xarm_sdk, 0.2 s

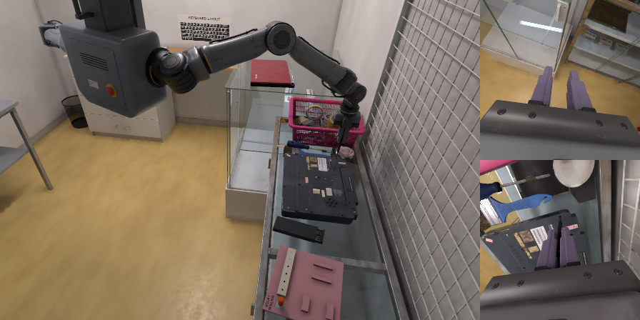R 449 -724 1085, 0 0 -100, 32 -95 0, 9. L 477 259 1164, 43 -61 -67, -82 -57 0, 26. Base. Camera -663 -917 1758, 68 42 -60, 53 -84 2
right.set_servo_cartesian([448.9, -723.7, 1084.8, 180.0, -0.1, 18.8])
right.set_gripper_position(79)
left.set_servo_cartesian([477.4, 258.8, 1164.0, -180.0, -48.1, -55.1])
left.set_gripper_position(239)
base.move(0.0, 0.0, 0.0)

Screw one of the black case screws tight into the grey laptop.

right.set_servo_cartesian([449.2, -724.7, 1084.9, 180.0, -0.1, 45.7])
right.set_gripper_position(3)
left.set_servo_cartesian([477.5, 258.6, 1164.1, -179.9, -48.2, -55.2])
base.move(-0.1, 0.0, 0.0)
